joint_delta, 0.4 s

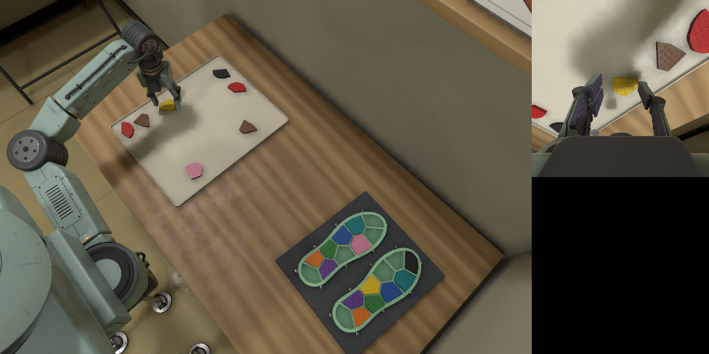R joints -92 99 80 85 -99 -101 136, 596 419 56, 0 -1 -100, -75 66 0, 58. Torso joints 569. Base. Camera 393 -278 962, 27 30 -91, 75 -66 0

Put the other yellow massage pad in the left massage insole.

R502496512476514509513500 B500500500
